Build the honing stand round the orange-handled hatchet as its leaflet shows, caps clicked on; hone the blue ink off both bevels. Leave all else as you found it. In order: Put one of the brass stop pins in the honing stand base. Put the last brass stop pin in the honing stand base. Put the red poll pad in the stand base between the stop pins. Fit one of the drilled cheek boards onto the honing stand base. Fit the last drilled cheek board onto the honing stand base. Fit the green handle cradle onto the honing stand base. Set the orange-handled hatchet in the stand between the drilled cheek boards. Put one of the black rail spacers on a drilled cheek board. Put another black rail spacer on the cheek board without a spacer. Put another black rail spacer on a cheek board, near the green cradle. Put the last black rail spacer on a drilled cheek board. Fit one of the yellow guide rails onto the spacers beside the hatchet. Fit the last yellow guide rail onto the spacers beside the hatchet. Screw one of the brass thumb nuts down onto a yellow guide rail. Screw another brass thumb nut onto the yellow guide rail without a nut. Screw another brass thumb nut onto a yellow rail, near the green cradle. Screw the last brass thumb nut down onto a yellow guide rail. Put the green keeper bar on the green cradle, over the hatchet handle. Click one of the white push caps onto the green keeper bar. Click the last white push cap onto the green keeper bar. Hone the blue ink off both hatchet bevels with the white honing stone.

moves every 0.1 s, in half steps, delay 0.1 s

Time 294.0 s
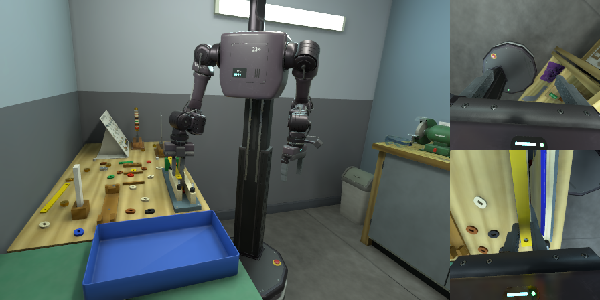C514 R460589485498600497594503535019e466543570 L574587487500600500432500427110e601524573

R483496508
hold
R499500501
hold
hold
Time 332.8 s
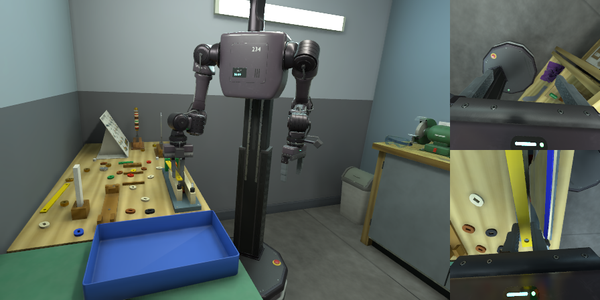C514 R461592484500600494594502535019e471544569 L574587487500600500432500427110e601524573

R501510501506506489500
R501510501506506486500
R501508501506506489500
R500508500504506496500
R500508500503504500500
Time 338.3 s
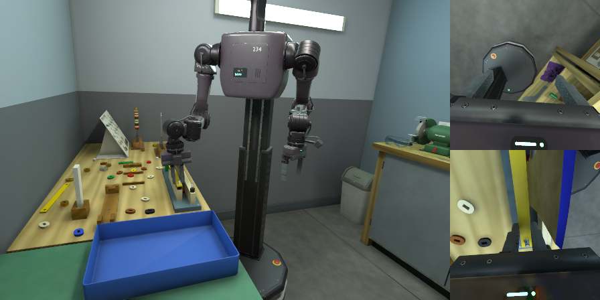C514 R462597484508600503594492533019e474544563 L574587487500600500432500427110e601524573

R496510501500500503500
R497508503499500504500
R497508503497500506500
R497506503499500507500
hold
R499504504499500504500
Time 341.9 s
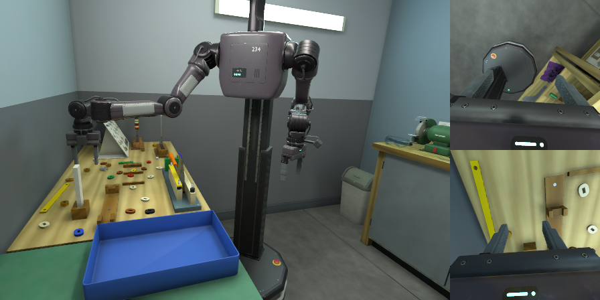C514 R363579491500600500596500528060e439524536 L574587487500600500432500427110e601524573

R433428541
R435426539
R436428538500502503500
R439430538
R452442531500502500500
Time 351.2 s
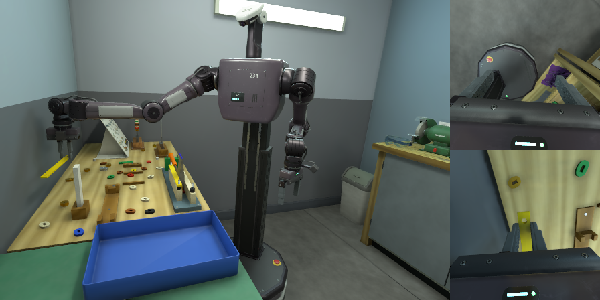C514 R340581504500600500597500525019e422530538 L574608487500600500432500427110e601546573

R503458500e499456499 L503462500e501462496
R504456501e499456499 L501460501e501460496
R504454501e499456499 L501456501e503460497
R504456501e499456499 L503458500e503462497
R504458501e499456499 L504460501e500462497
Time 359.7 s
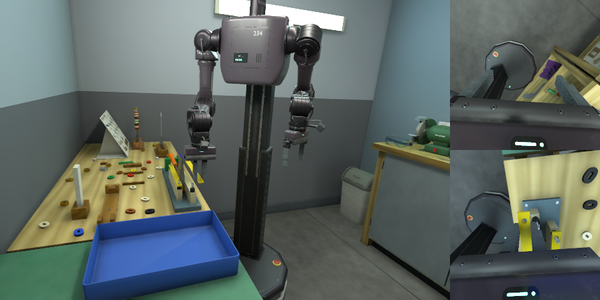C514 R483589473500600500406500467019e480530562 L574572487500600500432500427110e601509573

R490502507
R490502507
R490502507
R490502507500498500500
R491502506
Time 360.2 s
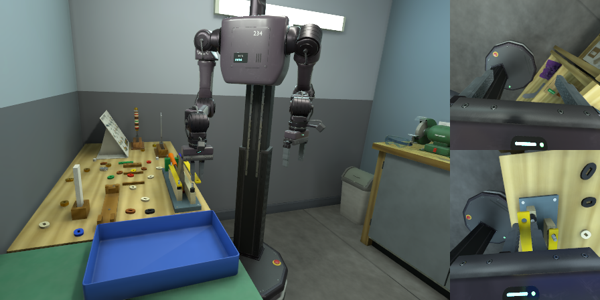C514 R481590474500600500406500467019e480530563 L574572487500600500432500427110e601509573

R491502506
R490502507
R490502507
R490502507
R490502507
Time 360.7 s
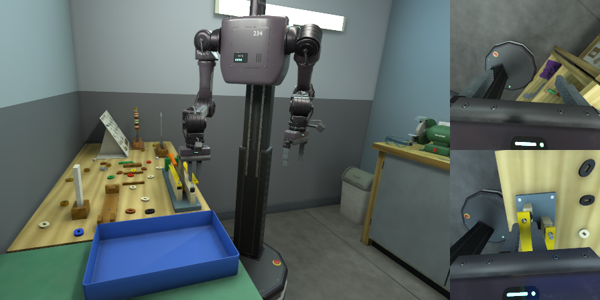C514 R478591475500600500406500466019e480530564 L574572487500600500432500427110e601509573

R490502507
R494506506
R500508503
R501508501497500503500
R501510501496500507500
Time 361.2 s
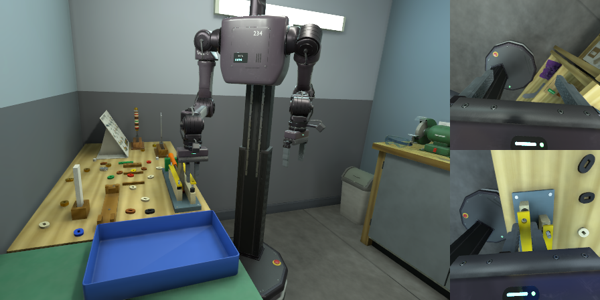C514 R476592476499600500406499466019e478530566 L574572487500600500432500427110e601509573

R504512501496502510500
R504510501499500510500
R506508503499500507500
R506508503499500501500
R506508503
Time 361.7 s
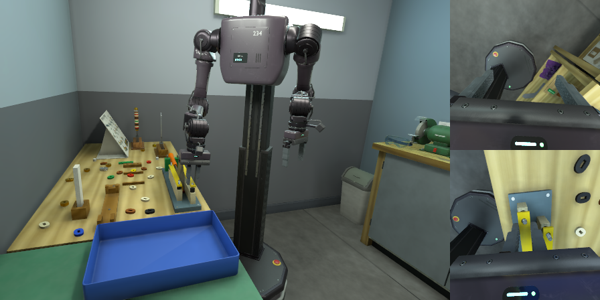C514 R476595476491600497406491467019e471529566 L574572487500600500432500427110e601509573

R506508503
R503508503503500492500
R501510501504498484500
R501512501504498487500
R500500500499500504500
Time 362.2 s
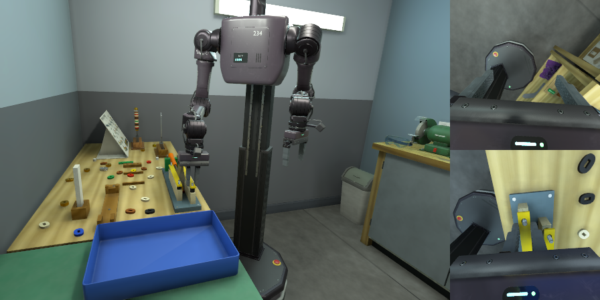C514 R476596476499600499406499466019e477530565 L574572487500600500432500427110e601509573

hold
hold
hold
hold
hold
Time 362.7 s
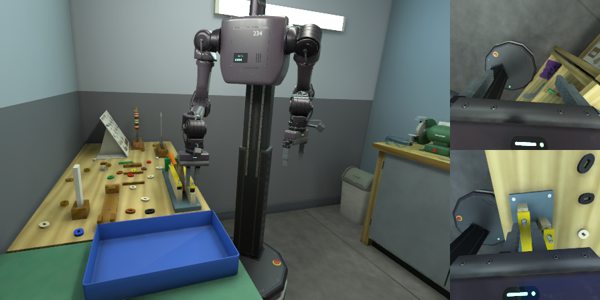C514 R476596476495600498406495467019e474529565 L574572487500600500432500427110e601509573

hold
R499500499497500506500
R497502500496500510500
R497504500
R497506500
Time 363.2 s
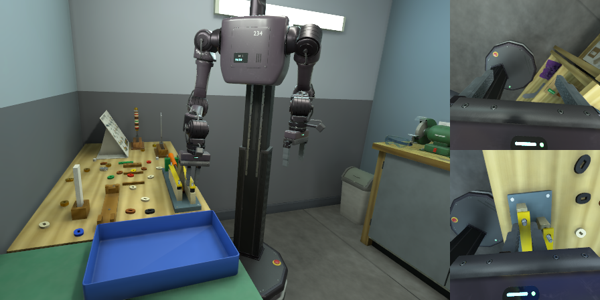C514 R476596476491600496406490467019e471529566 L574572487500600500432500427110e601509573

R499506501500502500500
R500508500501502499500
R499508499500500497500
R497508497500498497500
R496508499500498497500
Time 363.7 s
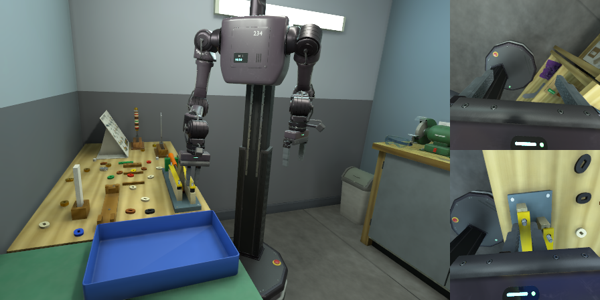C514 R476596476492600497406492467019e472529566 L574572487500600500432500427110e601509573

R496508499500498497500
R496510499
R497510500501500499500
R497512500500500497500
R497512500500500497500
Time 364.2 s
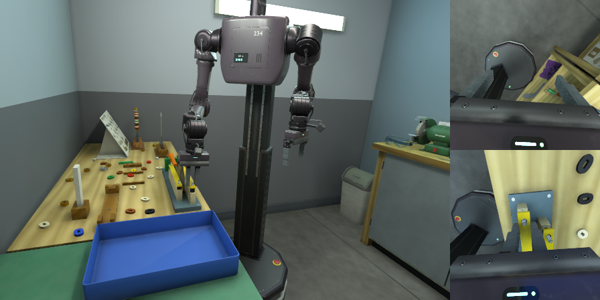C514 R476596476495600498406494467019e474529565 L574572487500600500432500427110e601509573

R497514500
hold
R499500499
hold
hold
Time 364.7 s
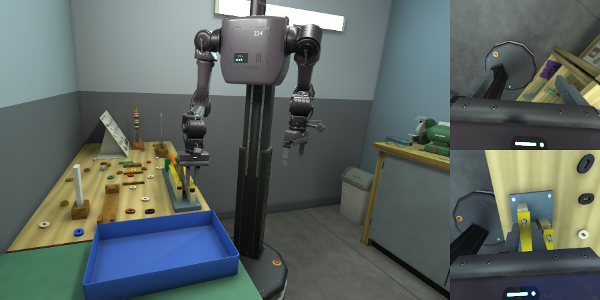C514 R476596476496600498406495467019e475530566 L574572487500600500432500427110e601509573

hold
hold
hold
R500500500501502496500
R500498503504502490500
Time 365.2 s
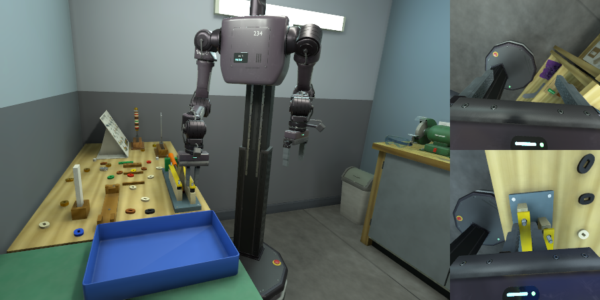C514 R476596476497600499406497467019e476530565 L574572487500600500432500427110e601509573

hold
R500498503501500499500
hold
hold
hold
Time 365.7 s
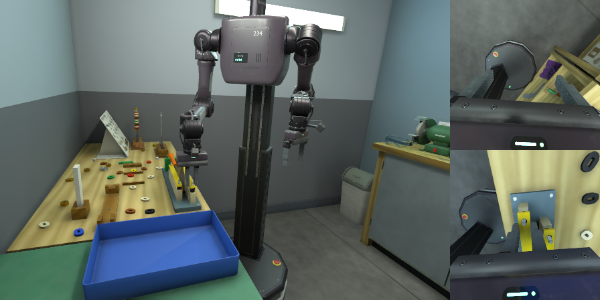C514 R476596476500600500406500467019e478530565 L574572487500600500432500427110e601509573

hold
R501500501
R501502501
hold
R500502503500498500500
R500502503
R501502501500500500500
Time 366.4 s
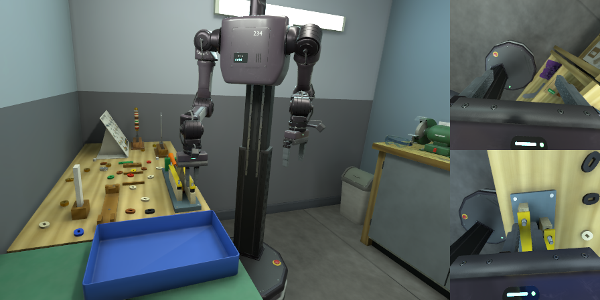C514 R476597476500600500406500466019e478530564 L574572487500600500432500427110e601509573

R500502500500502500500
R499504501
R500504503
hold
R500502503
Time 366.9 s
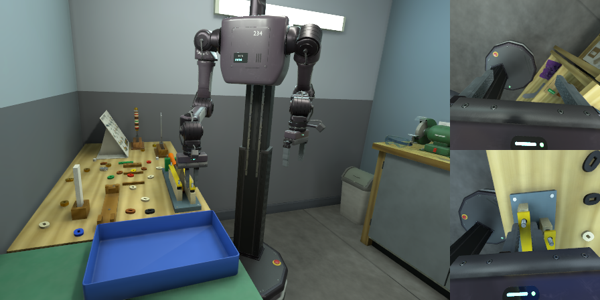C514 R476597476500600500406500467019e478530564 L574572487500600500432500427110e601509573

hold
hold
R500502503500500500510
R500502503500500500508
hold
hold
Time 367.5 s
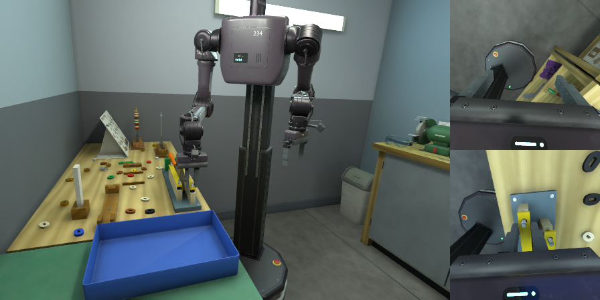C514 R476598476500600500406500467029e478530564 L574572487500600500432500427110e601509573

hold
hold
R501486501
R500464503
R492456503500498500500
R479464504500494500500
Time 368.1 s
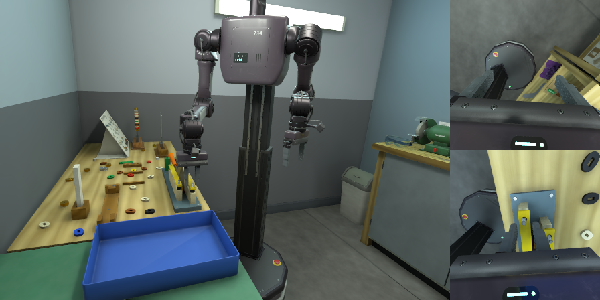C514 R476593476500600500406500467027e480530565 L574572487500600500432500427110e601509573

R459472507500488500516
R433474512500482500500
R418476514500476500500
R409476517500474500500
R407476517500474500500
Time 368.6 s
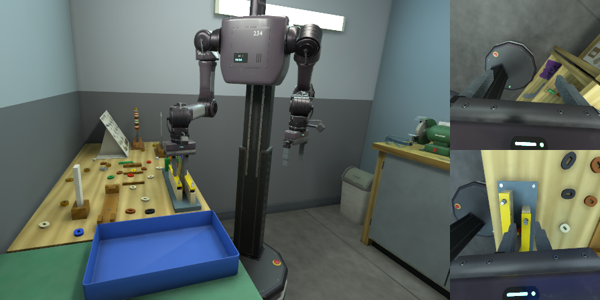C514 R459586479500600500412500452042e482530563 L574572487500600500432500427110e601509573

R405478515500474500500
R405486515499474501500
R405492515500476503500
R404494517501476501500
R407496517500476500500
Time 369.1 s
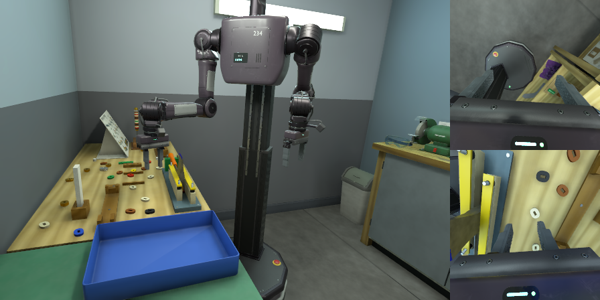C514 R433582483500600500427500432043e478529555 L574572487500600500432500427110e601509573

R421498514499478501500
R441498511499484501500
R465498507500492500500
R487498504
hold
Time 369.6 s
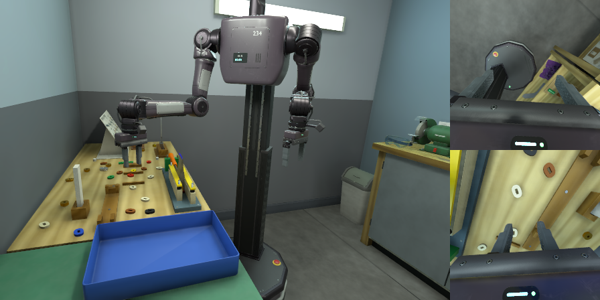C514 R416582485501600500438500422043e471528550 L574572487500600500432500427110e601509573

R503498500500500503500
hold
R501498501500500500500
B499499499
B495495498
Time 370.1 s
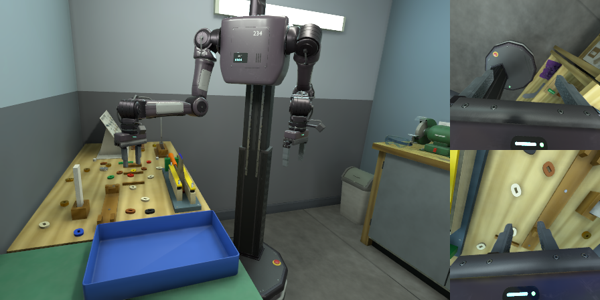C514 R416582485500600500438500422043e471528551 L574572487500600500432500427110e601509573

B489490496
B483484493
B477479490
B471474488
B467470487
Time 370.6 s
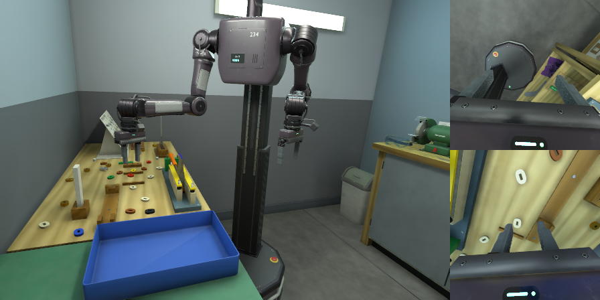C514 R410582499500600500436500423043e466528566 L568572497500600501430500429110e596509585

B463466485
B459463483
B456461482
B453458481
B451456479
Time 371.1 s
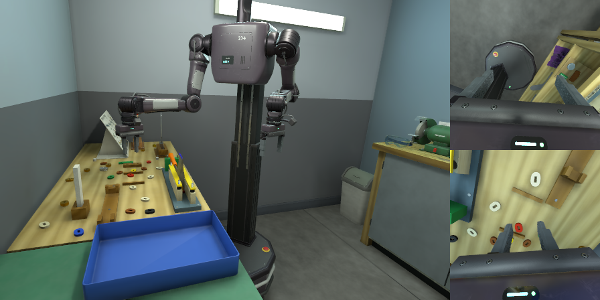C514 R395582540500600500430500428043e456528601 L553572527500600501425500434110e587509610

B449454478
B448453478
B448453479
B449454479
B449455479
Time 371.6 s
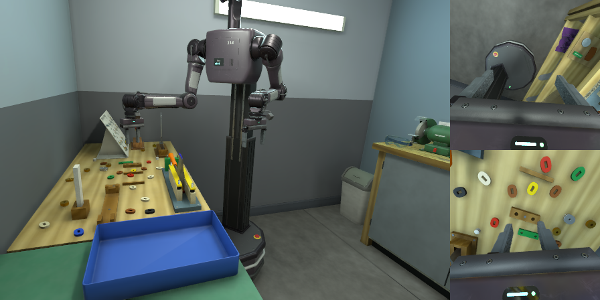C514 R382582584500600500425500434043e447528644 L538572559500600500420500440110e579509642

B451457480
B454459481
B457461482
B460464484
B465468486
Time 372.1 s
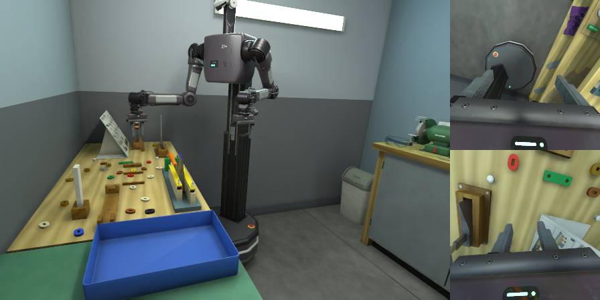C514 R374582629500600500420500439043e442528682 L527572592500600500416500446110e574509671

R503498499 B470472487
B474477489
B479481491
B485486494
B491492496
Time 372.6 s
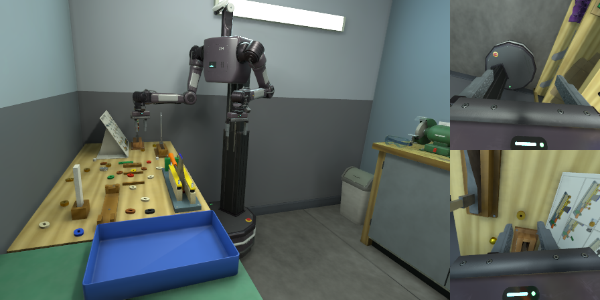C514 R370582655500600500418500443043e441528703 L522572611500600500414500450110e572509687

hold
hold
hold
hold
hold
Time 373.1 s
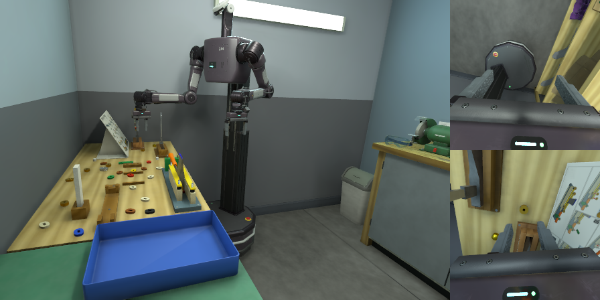C514 R370582656500600500418500443043e441528704 L521572612500600501413500450110e572509687

hold
hold
hold
hold
R502516505
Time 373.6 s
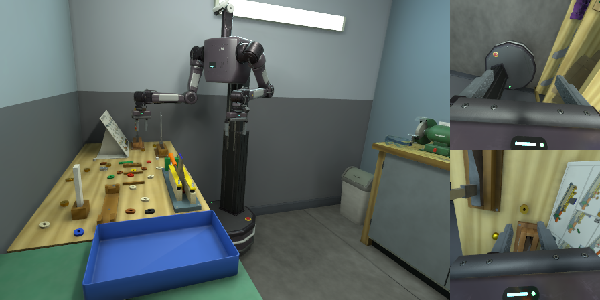C514 R370582657500600500418500443043e441528704 L521572613500600500413500450110e572509687

R501536510
R501558510
R502574505
R502568505
R501550503
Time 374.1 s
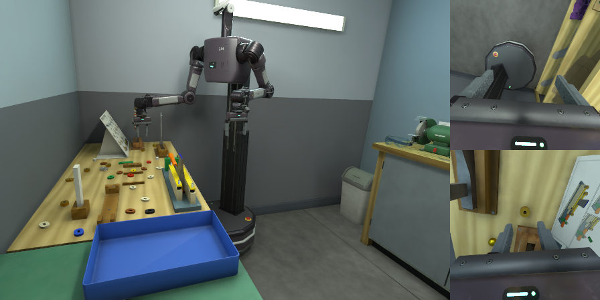C514 R370598659500600500418500443043e435527712 L521572613500600500413500450110e572509688

R502524501
hold
R504498502
hold
hold
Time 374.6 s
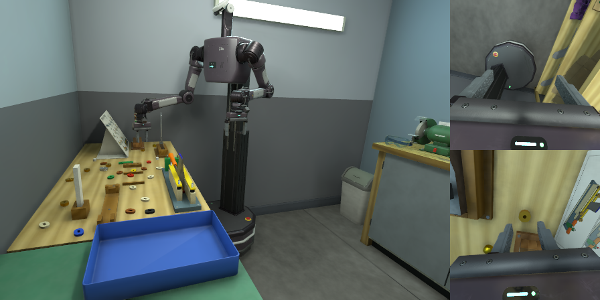C514 R370601659500600500418500443043e434527713 L521572613500600500413500450110e572509688

hold
hold
R503498499
hold
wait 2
R503524499
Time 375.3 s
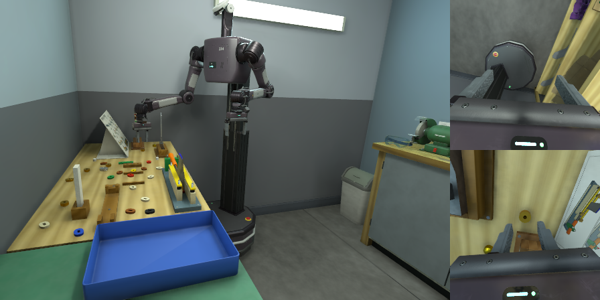C514 R370601659500600500418500443043e434527713 L521572613500600500413500450110e572509687

R504550497
R501550498
R500538500
R502532501
R504528502
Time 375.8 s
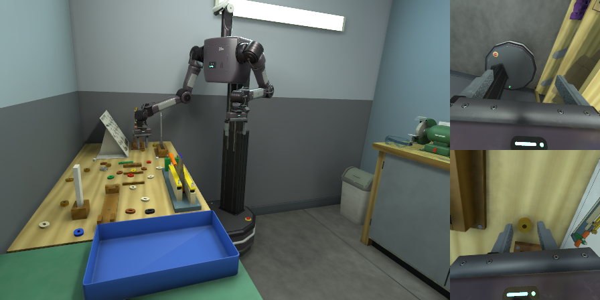C514 R370614658500600500418500443043e429525714 L521572613500600500413500450110e572509688

R502514501
hold
hold
R502498501500500500460
R502500501500500500460
R503498499500500500460
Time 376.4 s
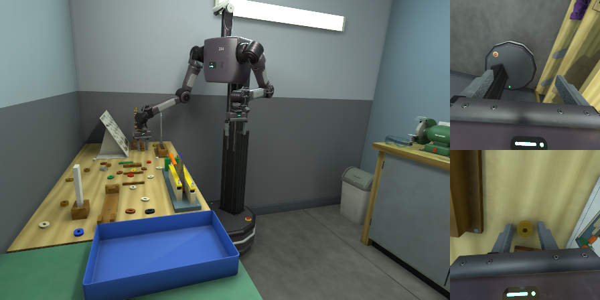C514 R370615658500600500418500443030e428525714 L521572613500600500413500450110e572509688

R503498499500500500463
hold
hold
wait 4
R502466501
R503434499
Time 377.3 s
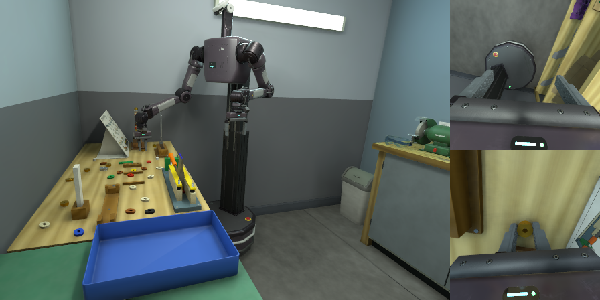C514 R370610658500600500418500443027e429525714 L521572613500600500413500450110e572509688

R503414499
R502404501
R502394501
R502396501
R502414501
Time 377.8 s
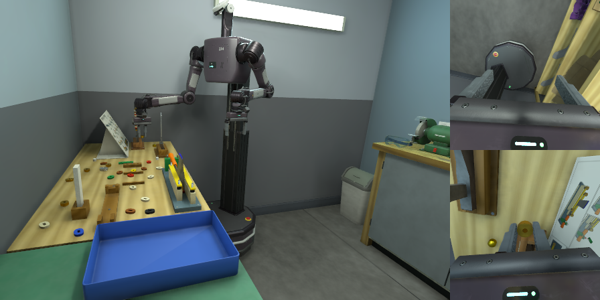C514 R370586658500600500418500443027e439528707 L521572613500600500413500450110e572509687

R502438501
R502466501
R502488501
hold
hold
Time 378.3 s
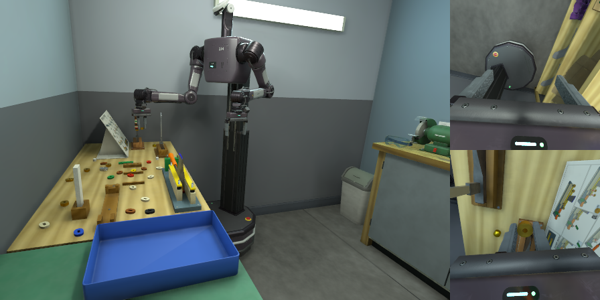C514 R370578658500600500418500443027e442527701 L521572613500600500413500450110e572509687

hold
B503503501
B507507503
B513513505
B518518508
